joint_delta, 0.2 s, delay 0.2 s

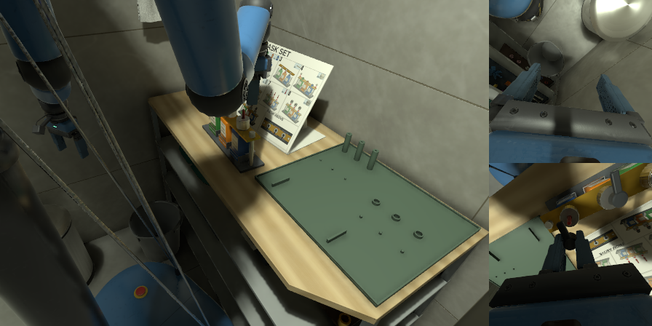R joints -28 18 89 1 -108 63, 486 5 927, -1 1 -100, 57 82 0, 21. L joints 78 -3 71 0 -68 -60, 144 510 682, 0 0 -100, -30 95 0, 94. Torso joints 757. Base. Camera -111 -480 1290, 61 51 -61, 66 -75 2

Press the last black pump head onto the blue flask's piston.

R482489499500512517489 B500500500
